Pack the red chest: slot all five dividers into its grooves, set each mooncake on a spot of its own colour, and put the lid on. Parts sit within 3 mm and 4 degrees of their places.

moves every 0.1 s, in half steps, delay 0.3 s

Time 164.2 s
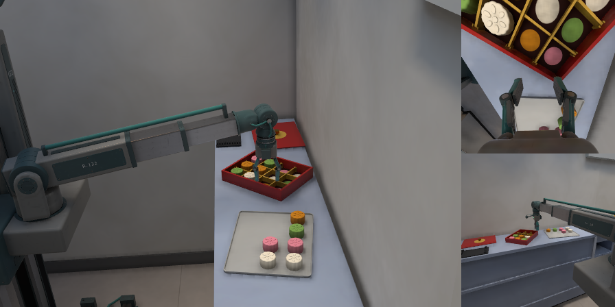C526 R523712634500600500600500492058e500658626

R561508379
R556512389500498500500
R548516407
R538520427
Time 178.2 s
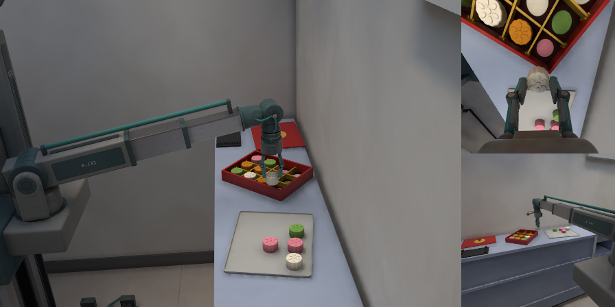C526 R526707640500600500600500491043e502653635

R512516607
R510520587
R507520556
R503518532
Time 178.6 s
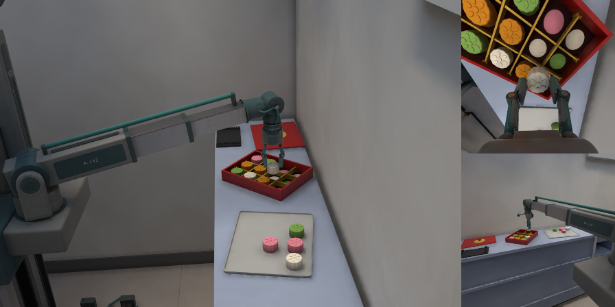C526 R528709661500600500600500492043e505655653

R500514513
R500510504
hold
hold
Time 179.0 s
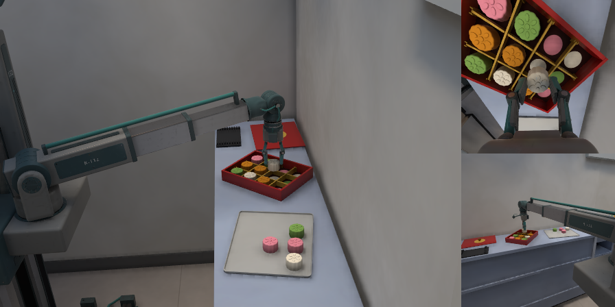C526 R529712668500600500600500491043e506657659

hold
hold
R500512500
R500526500
R500540500
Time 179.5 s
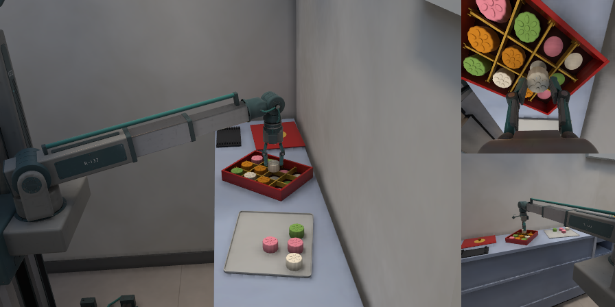C526 R529713668500600500600500492043e506658659

R500548500
R500544500
R500538500
R500526500
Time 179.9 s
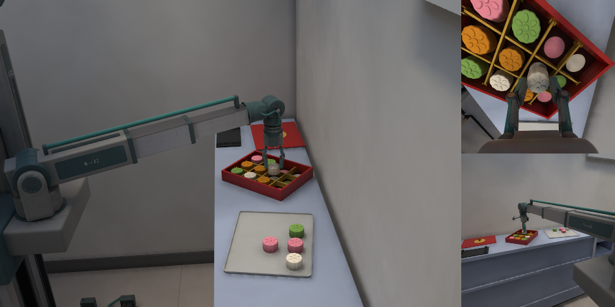C526 R529718668500600500600500492043e506662659

R500516500
hold
R500504500500500500508
hold
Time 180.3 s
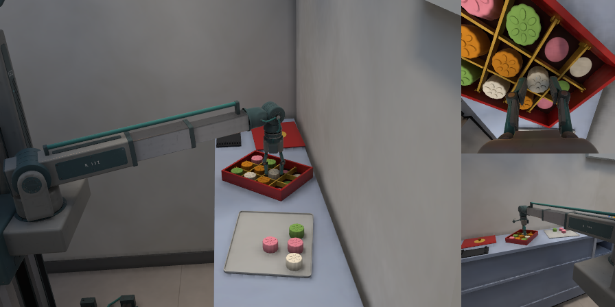C526 R529723668500600500600500492043e506667659

hold
hold
hold
hold
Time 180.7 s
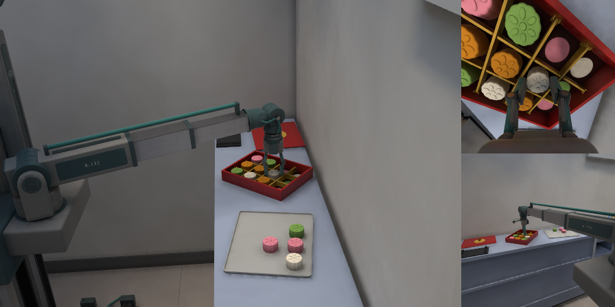C526 R529723668500600500600500492051e506667659

R500486500
R499470493500500500507
R496456465
R493452430
R488460393
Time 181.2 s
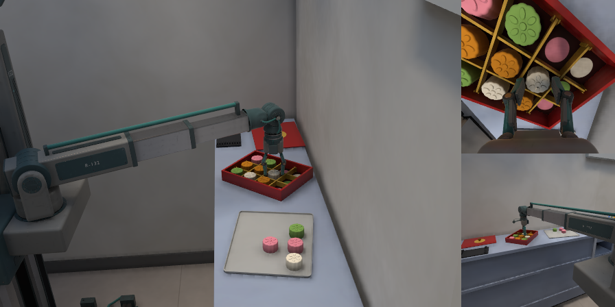C526 R529722668500600500600500492051e506666659

R485470372
R485478358
R483484353
R484488351
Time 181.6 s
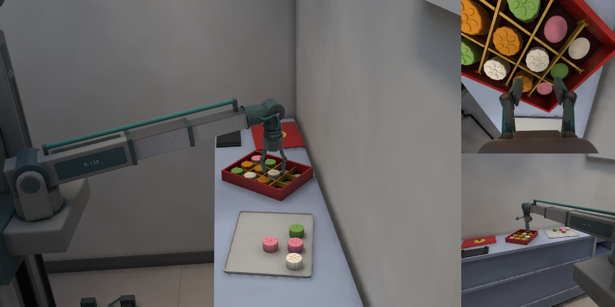C526 R527715652500600500600500492058e504660647

R484492351
R484494349
R484496349
R483498348
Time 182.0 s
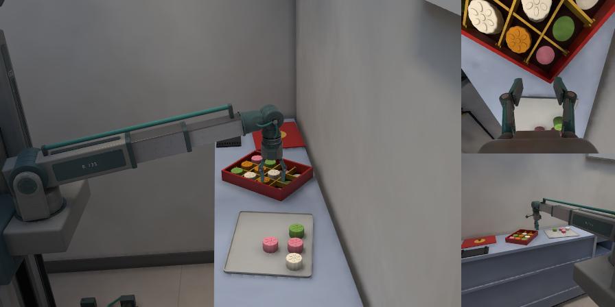C526 R525713629500600500600500491058e501658627

R482500350
R484500351
R484502349
R484504349
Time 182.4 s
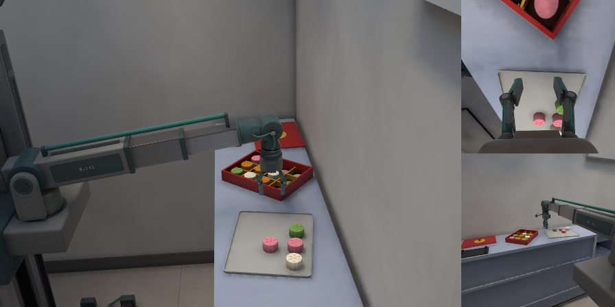C526 R522712608500600500600500492058e498658606

R484506351
R485508358498498499500
R486512370
R488516388
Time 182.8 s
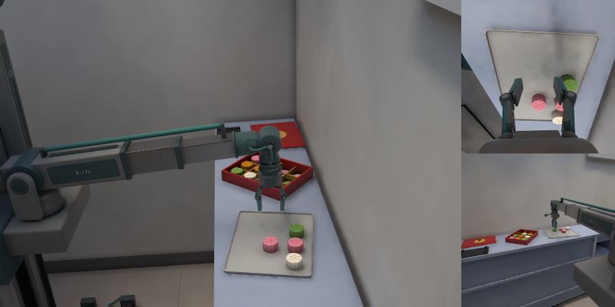C526 R520713585500600500600500492058e495658586

R490518409
R493518439500500500500
R496518465
R498514486
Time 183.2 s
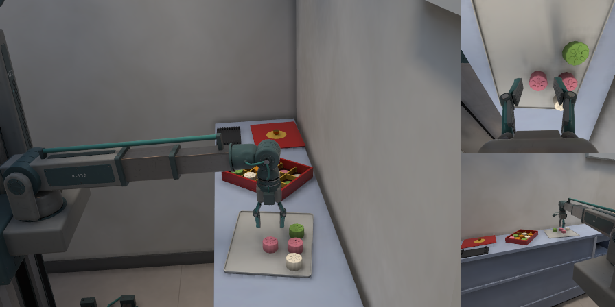C526 R518715564500600500600500492058e493660570

hold
R499504497
hold
hold
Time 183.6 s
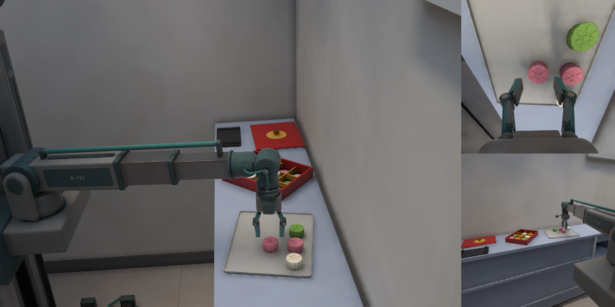C526 R517717562500600500600500492058e493662566

R500514500
R501524498
R501534498
R501534498
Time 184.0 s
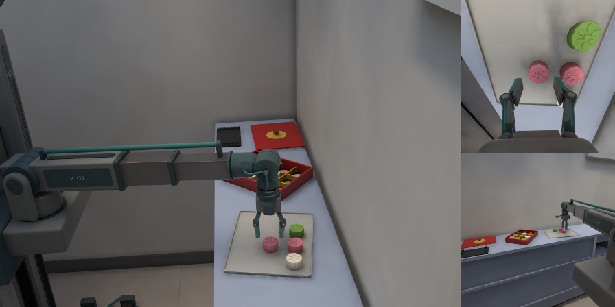C526 R517718561500600500600500492058e493663566

R500528500
R500518500
hold
hold
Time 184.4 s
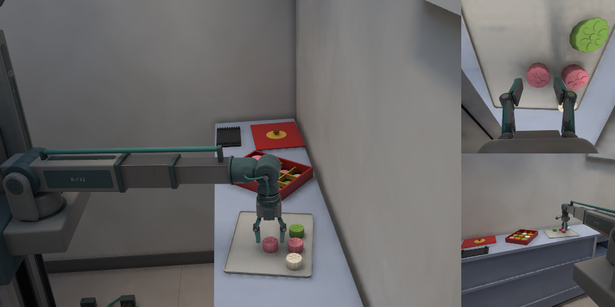C526 R517723561500600500600500492058e493667566

R500502500500500500483
hold
hold
hold
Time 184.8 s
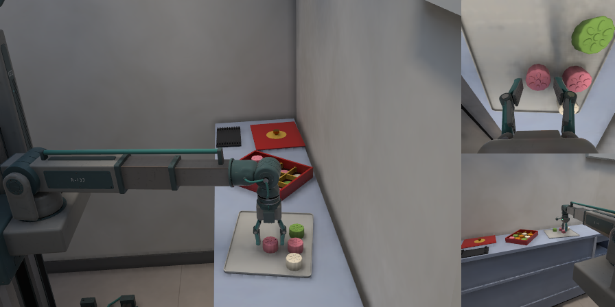C526 R517724561500600500600500492057e493668566

hold
hold
hold
hold
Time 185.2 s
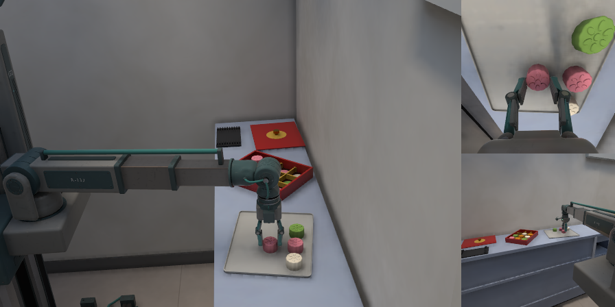C526 R517724561500600500600500492043e493668566

R500486500
R502468505
R506446529
R510434560
R517438596
R523450621
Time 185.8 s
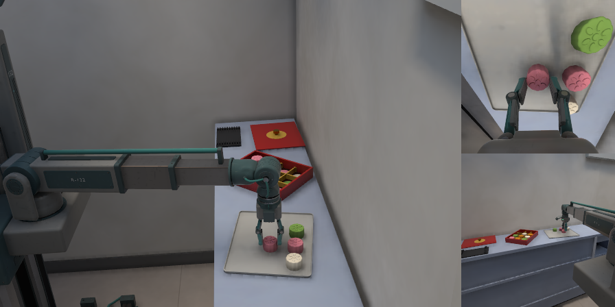C526 R518721561500600500600500492043e493665567

R525462640
R526472647
R527478650
R526482651
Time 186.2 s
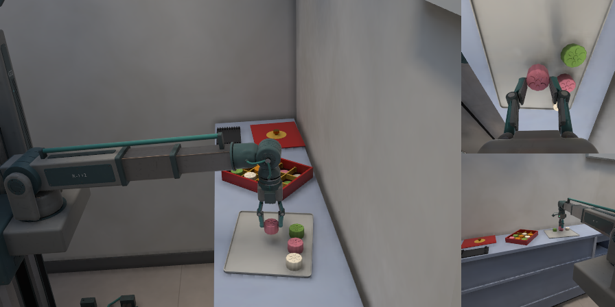C526 R521712579500600500600500492043e496657581

R526486651
R526488651
R528490652
R528492652
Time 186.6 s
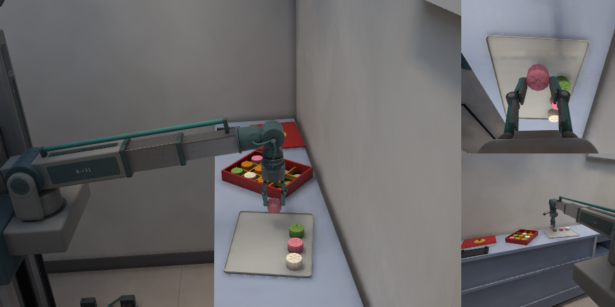C526 R524709599500600500600500492043e500655601

R528494652
R528496652
R526498651
R526500651
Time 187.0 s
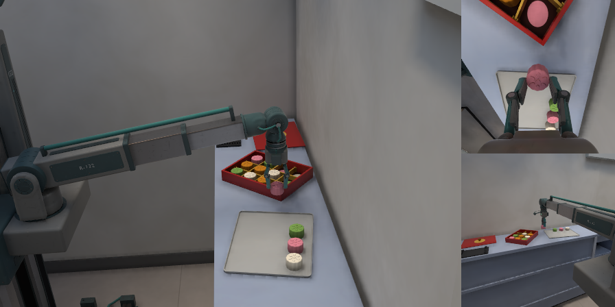C526 R529707623500600500600500492043e505653622

R526502651500502500500
R526504651
R527508645
R525512635
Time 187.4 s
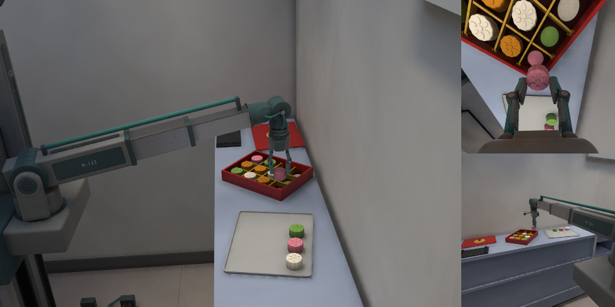C526 R533707646500600500600500492043e510653643

R521516616
R517520592
R511522561
R506520534
